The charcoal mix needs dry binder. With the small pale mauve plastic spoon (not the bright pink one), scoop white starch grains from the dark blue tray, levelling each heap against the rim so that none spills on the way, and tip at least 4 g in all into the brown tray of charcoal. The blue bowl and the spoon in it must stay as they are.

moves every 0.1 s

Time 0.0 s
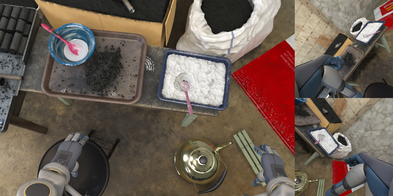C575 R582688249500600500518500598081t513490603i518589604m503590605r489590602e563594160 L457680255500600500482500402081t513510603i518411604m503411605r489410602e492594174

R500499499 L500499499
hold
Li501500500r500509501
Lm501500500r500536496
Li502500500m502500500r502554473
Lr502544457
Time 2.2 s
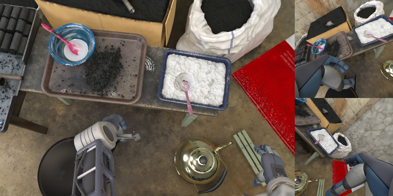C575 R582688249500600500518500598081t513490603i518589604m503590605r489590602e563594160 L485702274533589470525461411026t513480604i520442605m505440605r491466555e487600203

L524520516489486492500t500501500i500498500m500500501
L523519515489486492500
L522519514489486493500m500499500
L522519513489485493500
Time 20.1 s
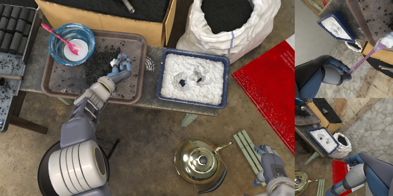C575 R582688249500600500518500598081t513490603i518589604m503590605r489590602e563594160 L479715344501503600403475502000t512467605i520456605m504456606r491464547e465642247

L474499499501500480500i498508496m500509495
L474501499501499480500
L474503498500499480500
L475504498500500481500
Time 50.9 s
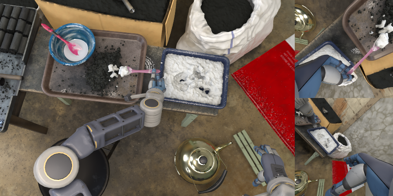C575 R582688249500600500518500598081t513490603i518589604m503590605r489590602e563594160 L510729335497508600466406507000t512468605i520455605m506457605r491464547e446666247

L471482503499499481500
L477485501499500481500
L479487501500500481500
L479490500501499481500
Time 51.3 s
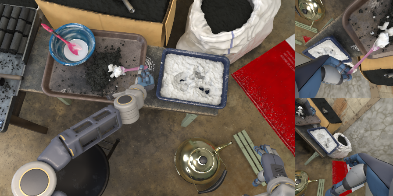C575 R582688249500600500518500598081t513490603i518589604m503590605r489590602e563594160 L498722336498510599438422507000t512468605i520455605m506457605r491464547e433667238

L478492499501499481500
L478492499501499481500
L478491499501499481500
L478491499502499481500
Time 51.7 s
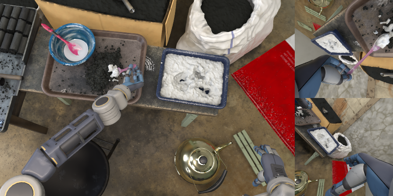C575 R582688249500600500518500598081t513490603i518589604m503590605r489590602e563594160 L488718336499509600419442505000t512467605i520455605m506457605r491464547e424674229

L478491499501500481500
L477491499501500481500
L476491499501500481500t501483493m499508496
L476494499501499481500
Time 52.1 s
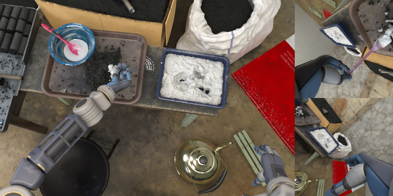C575 R582688249500600500518500598081t513490603i518589604m503590605r489590602e563594160 L479715335501508600406467504000t513467605i520455605m506457605r491464547e418677222

L476495499501499481500
L475497499500500481500
L475498499500500481500
L475500499501499482500
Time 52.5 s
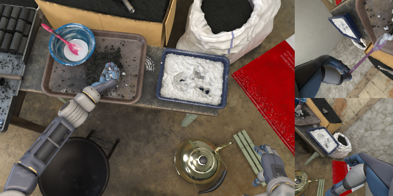C575 R582688249500600500518500598081t513490603i518589604m503590605r489590602e563594160 L468714335502507600400495503000t513467605i520455605m507457605r491464547e416678218

L475502499501499481500
L475503499501500481500
L476505499501500481500
L477506499500500482500
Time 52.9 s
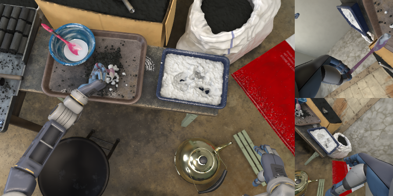C575 R582688249500600500518500598081t513490603i518589604m503590605r489590602e563594160 L458716335504505600403523503000t513467605i520455605m507456605r491464547e415684216

L481505499500500486500
L487503499500500490500i499507498m498509495
L493502499500499494500
hold
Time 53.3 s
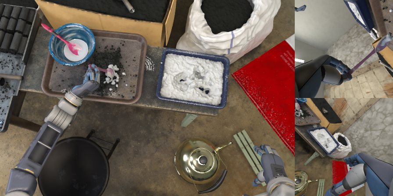C575 R582688249500600500518500598081t513490603i518589604m503590605r489590602e563594160 L452718335504505600406535502000t513468605i520456605m507457605r491464547e414689216

hold
hold
hold
hold
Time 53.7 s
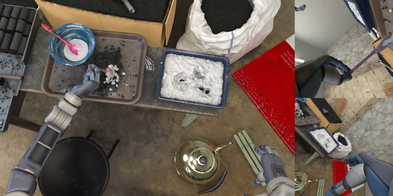C575 R582688249500600500518500598081t513490603i518589604m503590605r489590602e563594160 L453718335504504600406535502000t513468605i521456605m507457605r491464547e414689216

L501498500t501483493i498505498m497510495
hold
hold
Lt502482493i498506497m500507496
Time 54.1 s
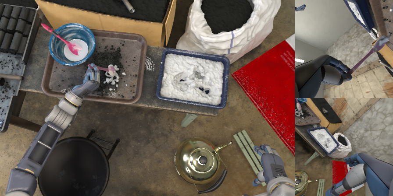C575 R582688249500600500518500598081t513490603i518589604m503590605r489590602e563594160 L453718335504504600406535502000t513467605i520455605m503457605r491464547e414689216

hold
hold
Lt501483493i499508497
hold
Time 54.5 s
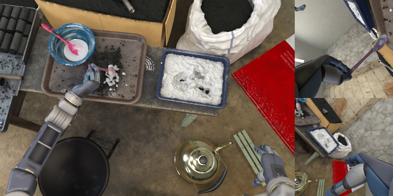C575 R582688249500600500518500598081t513490603i518589604m503590605r489590602e563594160 L453718335504504600406535502000t513467605i520455605m504456605r491464547e414689216

hold
hold
hold
hold
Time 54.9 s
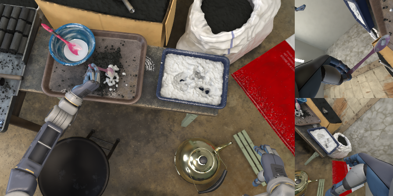C575 R582688249500600500518500598081t513490603i518589604m503590605r489590602e563594160 L453718335504504600406535502000t513467605i520455605m504456605r491464547e414689216

hold
hold
hold
hold
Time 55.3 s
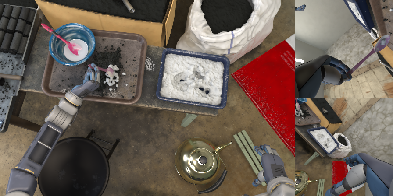C575 R582688249500600500518500598081t513490603i518589604m503590605r489590602e563594160 L453718335504504600406535502000t513467605i520455605m504456605r491464547e414689216

hold
hold
hold
hold
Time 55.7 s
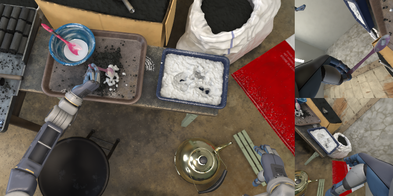C575 R582688249500600500518500598081t513490603i518589604m503590605r489590602e563594160 L453718335504504600406535502000t513467605i520455605m504456605r491464547e414689216

hold
hold
hold
hold
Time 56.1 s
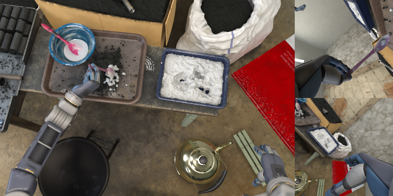C575 R582688249500600500518500598081t513490603i518589604m503590605r489590602e563594160 L453718335504504600406535502000t513467605i520455605m504456605r491464547e414689216

hold
hold
hold
hold
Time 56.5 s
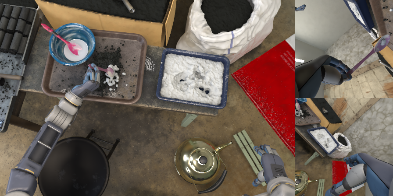C575 R582688249500600500518500598081t513490603i518589604m503590605r489590602e563594160 L453718335504504600406535502000t513467605i520455605m504456605r491464547e414689216

hold
hold
hold
hold
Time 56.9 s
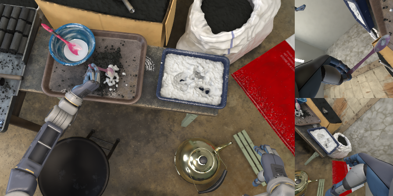C575 R582688249500600500518500598081t513490603i518589604m503590605r489590602e563594160 L453718335504504600406535502000t513467605i520455605m504456605r491464547e414689216

hold
hold
hold
hold
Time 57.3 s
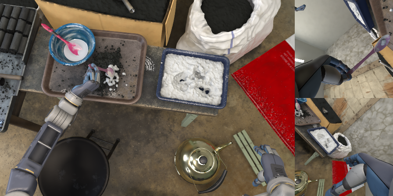C575 R582688249500600500518500598081t513490603i518589604m503590605r489590602e563594160 L453718335504504600406535502000t513467605i520455605m504456605r491464547e414689216

hold
hold
hold
Lm500509495
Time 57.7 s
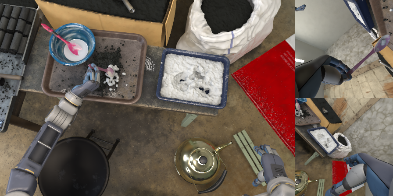C575 R582688249500600500518500598081t513490603i518589604m503590605r489590602e563594160 L453718335504504600406535502000t513467605i520455605m504456605r491464547e414689216

hold
hold
hold
hold
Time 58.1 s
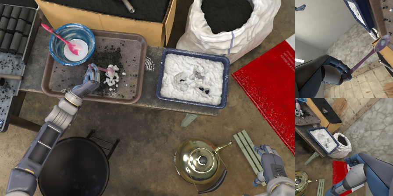C575 R582688249500600500518500598081t513490603i518589604m503590605r489590602e563594160 L453718335504504600406535502000t513467605i520455605m504456605r491464547e414689216

hold
hold
hold
hold
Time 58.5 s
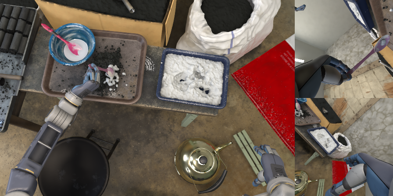C575 R582688249500600500518500598081t513490603i518589604m503590605r489590602e563594160 L453718335504504600406535502000t513467605i520455605m504456605r491464547e414689216

hold
hold
hold
hold
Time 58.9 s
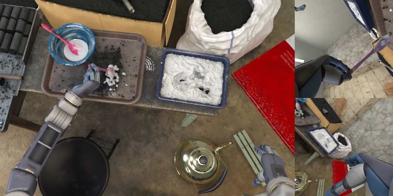C575 R582688249500600500518500598081t513490603i518589604m503590605r489590602e563594160 L453718335504504600406535502000t513467605i520455605m504456605r491464547e414689216

hold
hold
hold
hold
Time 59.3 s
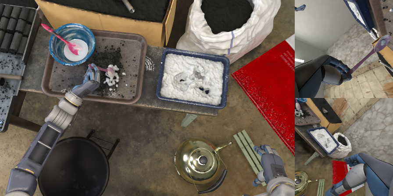C575 R582688249500600500518500598081t513490603i518589604m503590605r489590602e563594160 L453718335504504600406535502000t513467605i520455605m504456605r491464547e414689216

hold
hold
hold
hold
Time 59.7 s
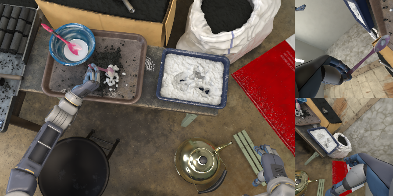C575 R582688249500600500518500598081t513490603i518589604m503590605r489590602e563594160 L453718335504504600406535502000t513467605i520455605m504456605r491464547e414689216

hold
hold
hold
Lt500484493i497509496
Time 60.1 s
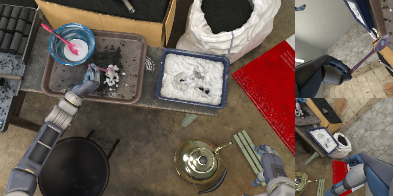C575 R582688249500600500518500598081t513490603i518589604m503590605r489590602e563594160 L453718335504504600406535502000t513467605i520455605m504456605r491464547e414689216

hold
hold
hold
hold
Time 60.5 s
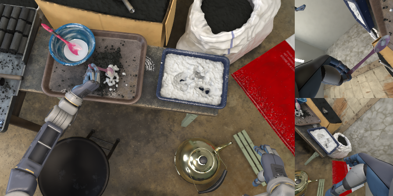C575 R582688249500600500518500598081t513490603i518589604m503590605r489590602e563594160 L453718335504504600406535502000t512467604i519456605m504457605r491464547e414689216

hold
hold
hold
hold
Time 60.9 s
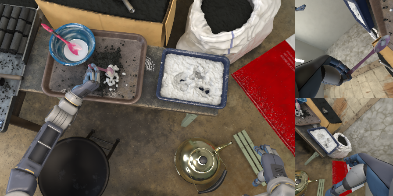C575 R582688249500600500518500598081t513490603i518589604m503590605r489590602e563594160 L453718335504504600406535502000t512467604i519456605m504457605r491464547e414689216

hold
hold
hold
hold
